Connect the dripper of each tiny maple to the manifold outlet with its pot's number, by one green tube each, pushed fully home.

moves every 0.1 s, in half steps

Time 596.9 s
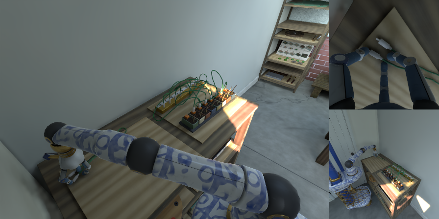C539 R406663354494600503548500588036t500453646i514508647m486508647e485592323

Rt500500502
R500502502498500500500t500501502
R502502504
R502504504498500502500
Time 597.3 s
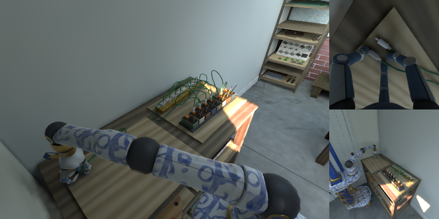C539 R406663355494600502548501588037t500453648i514508647m486508647e485592323

Rt500502499
R502502502t500503498
Rt500504497
hold
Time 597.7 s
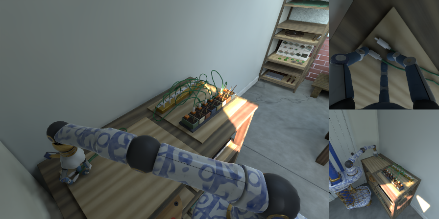C539 R406664355493600502548502588036t500453646i514508647m486508647e486591323

hold
Rt500502501
Rt500501502
R502502502498500500500t500501503
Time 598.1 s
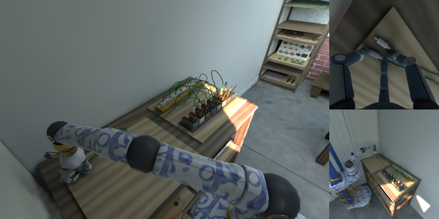C539 R406663355493600502548502588036t500454646i514508647m486508647e486591323

Rt500501503
R502504504498500500500t500500502
hold
Rt500502499
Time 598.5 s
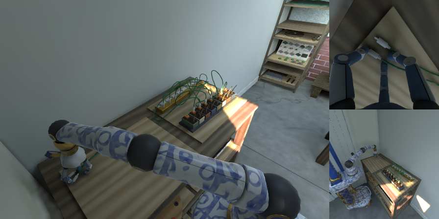C539 R406663355492600500548504588037t500452649i514508647m486508647e486591324

R502504502t500504497
Rt500505495
Rt500506494
Rt500506496
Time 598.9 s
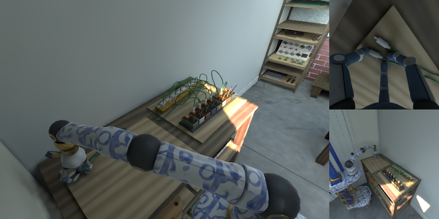C539 R407664355492600500548504588036t500453645i514508647m486508647e486590324

Rt500504500m501500500
Rt500502503
hold
hold
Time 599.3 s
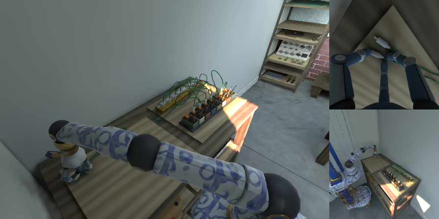C539 R407664355492600500548504588033t500458645i514508647m487508647e486590324

hold
R498504502500492500500
R496504504502484500500
R496504504502486500500
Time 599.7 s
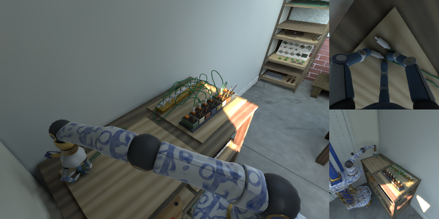C539 R406664356492600500543504590033t500458645i514508647m487508647e486591325

hold
R500504502500498498500
hold
hold
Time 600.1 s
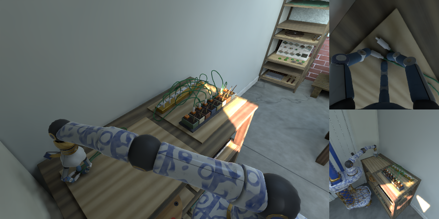C539 R406664356492600499540504591033t500458645i514508647m487508647e486593326

hold
hold
R500500502t500511502i513507500m486508500
R500498502t500513502i514508500m485508500
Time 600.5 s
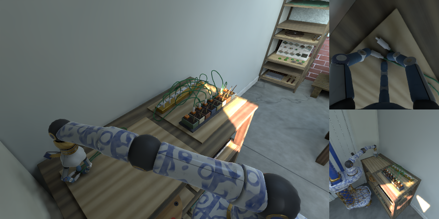C539 R406663356492600499540504591035t500459646i516509647m485509647e486593326

R500498502t500514501
R502498502t500512500
R502498502t500509499
R502494502502500500500
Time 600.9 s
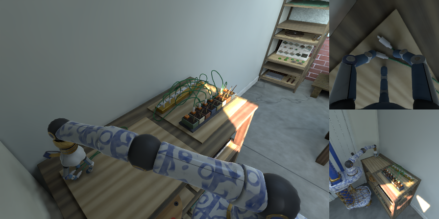C539 R406662356492600499540504591045t500472647i528516647m472516647e486592326

R502484500504500500500t500502499
R506476498504500498500t500500499
R506478498504500498500t500495500
R504482500504500498500t500494500
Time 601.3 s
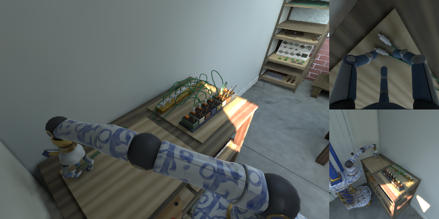C539 R407659356493600502540501592045t500473646i528516647m472516647e486589324

hold
R502496498
Rt500499500
hold
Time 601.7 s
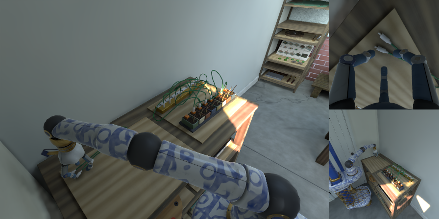C539 R407657356494600503540500592048t500468646i528516647m472516647e486588323

Rt500487500i492495499m508495500
Rt500485500i486492499m515492500
hold
Ri492495500
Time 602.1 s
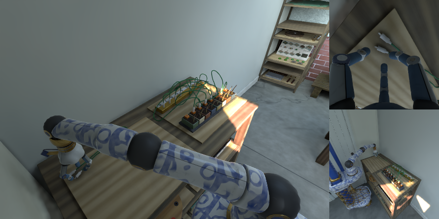C539 R407657356494600503540500592042t500456647i519511647m481511647e486588323

Rt500499500i496498500
Rm501499500
hold
hold
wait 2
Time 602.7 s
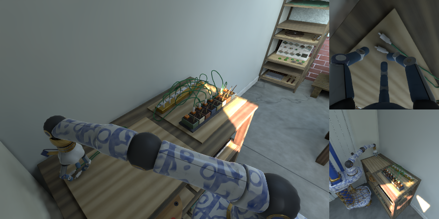C539 R407658356494600503540500592035t500453646i513508646m487508647e486588323

R499508510500496500500
R496516520500494500500
R496518524500492500500
R498516520500492500500
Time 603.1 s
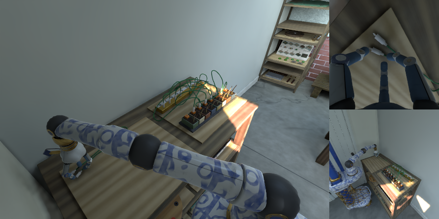C539 R407660359494600502536500593035t500453646i513508646m487508647e486594327

R497512510
R498510504
R500508498
R500504496
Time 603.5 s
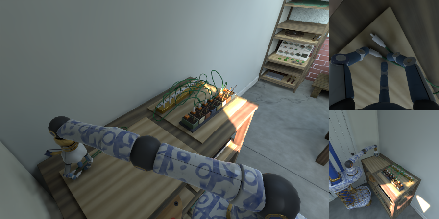C539 R406663360494600502535500594035t500453646i513508646m487508647e486597328

R498504496
R498504496
R500504496
Rt500500501
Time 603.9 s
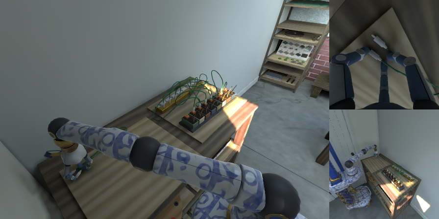C539 R406663359494600502535500594035t500453646i513508646m487508647e486597328

R500502498
hold
hold
Rt500500499
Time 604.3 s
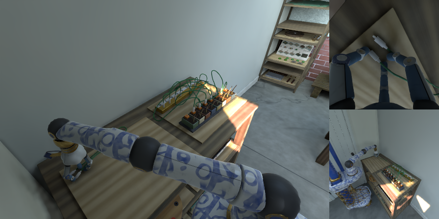C539 R406663359494600502535500594035t500453647i513508646m487508647e486597328

hold
Rt500500498
Rt500501499
hold
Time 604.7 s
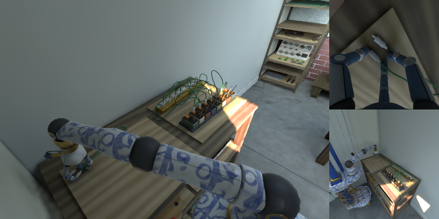C539 R406664359494600502535500594035t500453646i513508646m487508647e486597328

Rt500502501
Rt500501501i494496500m507496500
Rt500501502
hold
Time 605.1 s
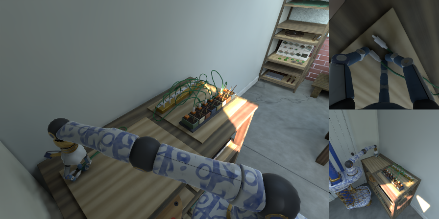C539 R406663359494600502535500594028t500454647i509505647m492505647e486597328

Rt500500501
hold
Rt500500499i499500500
Rt500500498
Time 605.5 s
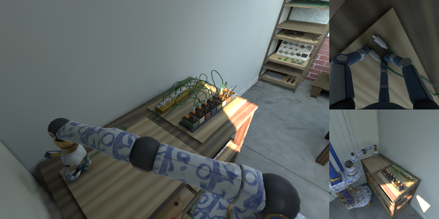C539 R406663359494600502535500594026t500453647i508504647m493504647e486597328

Rt500500498
Rt500500498
hold
Rt500501500
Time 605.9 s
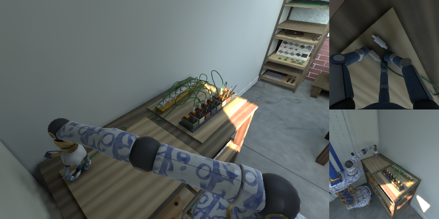C539 R406664359494600502535500594026t500453645i508504647m493504647e486597328

Rt500500502
hold
R500500502496500502500
R502498506475498516500t500501501
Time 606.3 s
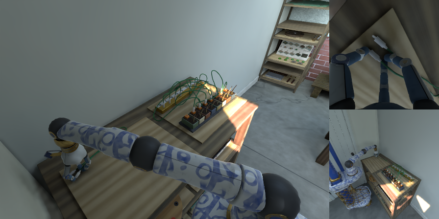C539 R406664359492600499535503594026t500453647i508504647m493504647e486597328

R507496509452494528500t500502501
R509496509437490537500t500501500
R505500510435490540500
R505500508443490535500t500499499
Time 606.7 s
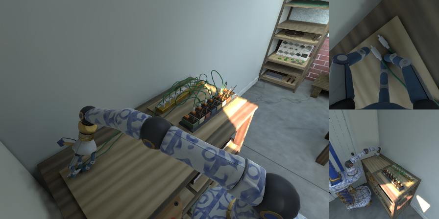C539 R406663360469585458522549584026t500454647i508504647m493504647e493591342

R505500508456492528500
R502502506471494516500
R500500502485496509500
R500500500
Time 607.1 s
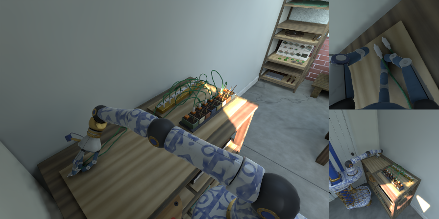C539 R407663360462573443513565575026t500453647i508504647m493504647e496601351

hold
hold
hold
hold
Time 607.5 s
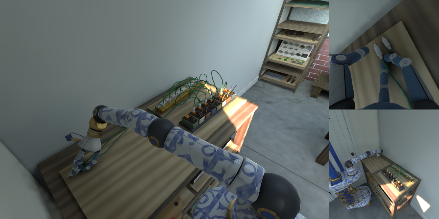C539 R407663360462573443513565575026t500453647i508504647m493504647e496601351

R500500500500510500500
R500500500500520500500e505432486
R504498498500528500500
R504498500500532500500
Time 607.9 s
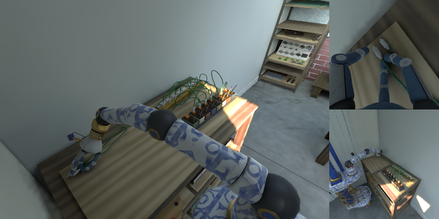C539 R406663360455572448522566572026t500453647i508504647m493504647e497590349

R504498500500526500500
R502500500500516500500
R500500498500508500500
hold
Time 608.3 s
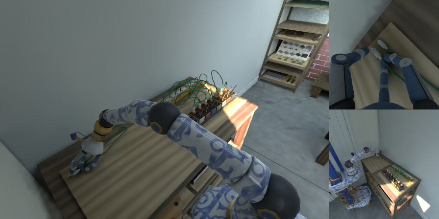C539 R407663360448572454531566568026t500453647i508504647m493504647e499582347

hold
hold
hold
Rt500508500
Rt500503502
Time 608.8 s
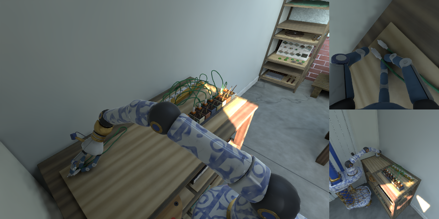C539 R407663360448572454531566568026t500453647i508504647m493504647e499581347

Rt500503502
Rt500504502
Rt500506501
Rt500507500
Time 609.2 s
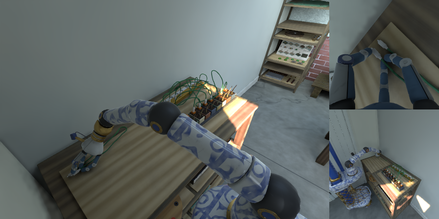C539 R407663360448572454531566569021t500461649i508504647m493504647e499581347

Rt500508500
Rt500508500
Rt500508500
Rt500508499
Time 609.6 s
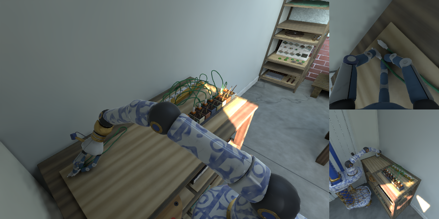C539 R407663360448572454531566569015t500471649i508504647m493504647e499581347

Rt500509498
Rt500509498
Rt500507499
Rt500508498
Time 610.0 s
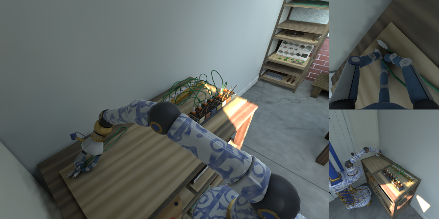C539 R407663360448572454531566568008t500481647i508504647m493504647e499581347

Rt500503500i497499500m503498500
Rt500506500i495497500m505497500
Rm506496499
Rt500501499i493497499m507496498
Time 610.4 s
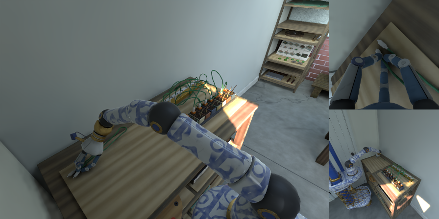C539 R407663360448572454531566568003t500485648i506503648m494504649e499581347

Rt500506497i492496496m509495495
Rt500509496i489494493m512493492
hold
Rm512494493
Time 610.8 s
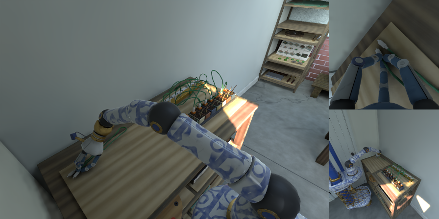C539 R407662360448572454531566568001t500486647i505503648m494502649e499581347

R502496500
R502494500
R500490502
R500490500
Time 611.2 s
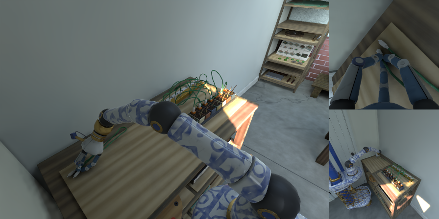C539 R407661360448572454531566568001t500487647i505503648m494503649e500581347

R500488500
R500490500i490495495m511494494
R500494500
hold
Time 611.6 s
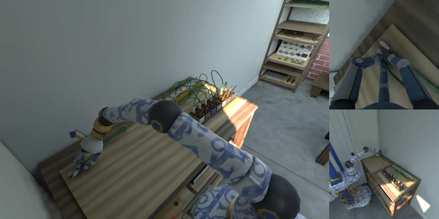C539 R407660360448572454531566569001t500487647i505503648m494503649e500580347

R500498500
hold
hold
R513484507506494501500
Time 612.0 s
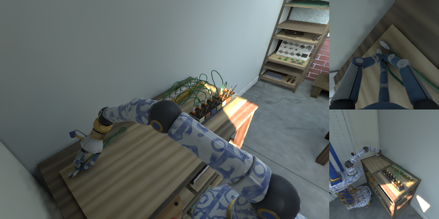C539 R407659360449572454531566569001t500487647i505503648m494503649e500580347

R527468516512488503500
R544446526517482507500
R555430533523476508500
R563420539525472508500i490495494m512494493
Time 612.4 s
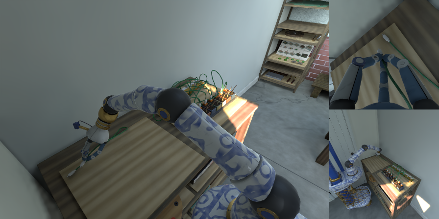C539 R417647366451576458517556581001t500487647i505503648m494503649e505570347

R570416540527468508500
R570416542527468508500
R570414542527466508500
R570414540527466508500
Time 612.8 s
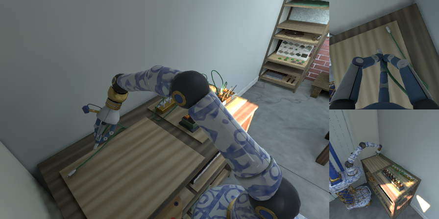C539 R431630375455581462493539592001t500487647i505503648m494503649e516557345

R570416542525464506500
R574424544527462506500
R578434548529460506500
R582448549529458506500
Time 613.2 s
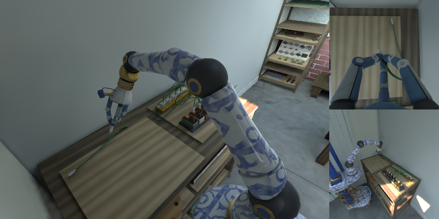C539 R445616383460585467470521593001t500487647i505503648m494503649e525549344

R585460551529456506500
R587474553529454506500
R591486555528452504500
R589494555528452504500
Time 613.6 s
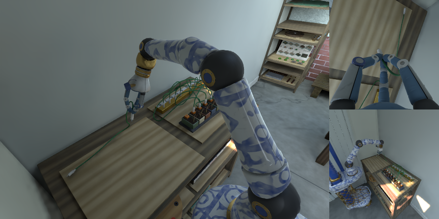C539 R466610396466591474437498577001t500487647i505503648m494503649e533545345

R589498553526450502500
R591498553526450500500
R591500555526450500500
R589500555524450500500
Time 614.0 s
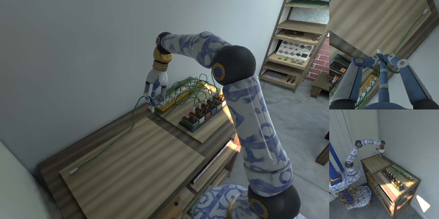C539 R486610408473594481414485548001t500487647i505503648m494503649e540543348

R587500553524450498500
R587500553524450498500
R589500553524448498500
R589508553522448496500
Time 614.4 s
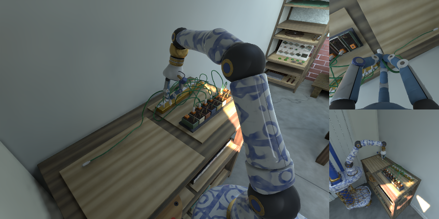C539 R502610418479597488403481515001t500487647i505503648m494503649e546543350

R585522551520450494500
R576550546516456495500
R563576539514462495500
R544592526510474495500
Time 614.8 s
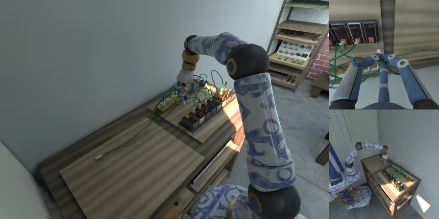C539 R520623428485599494404484478001t500487647i505503648m494503649e551545355

R525592516508484497500
R513570507504492498500
R508542503502496498500
R504522502502498500500
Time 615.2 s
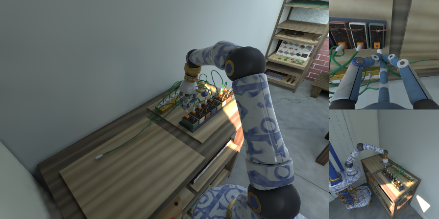C539 R523636430487599495405486472001t500487647i505503648m494503649e552548358

R500510500
Rt500506497
R500500500
hold
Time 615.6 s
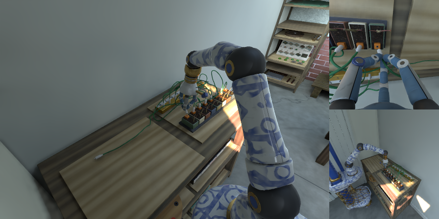C539 R523637430487599496405486472001t500487647i505503648m494503649e552548359

hold
hold
hold
hold
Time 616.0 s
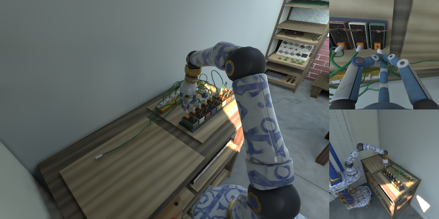C539 R523637430487599496405486472001t500487647i505503648m494502649e552548359

hold
hold
hold
R502510500
